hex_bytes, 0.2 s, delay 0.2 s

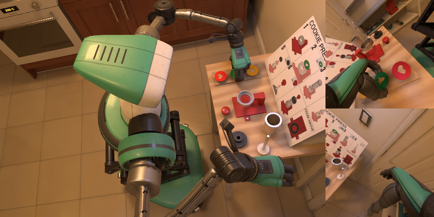R 126 844 200, 0 100 0, 100 0 10, 96, tips 15 -12 123, 21 106 124, 4 106 125, -13 107 122, -28 104 102. L 123 1198 746, -1 100 -1, -19 1 98, 52, tips 15 -13 124, 24 -80 125, 6 -80 125, -10 -40 64, -21 -39 58. Base. Camera 1224, -16 88 44, 98 18 0

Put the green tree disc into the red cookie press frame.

8008008008008008000008008008008008008008008008008008008008008008008027F577E80380073E7DA800800800800800800800800800800800800800800800800800800
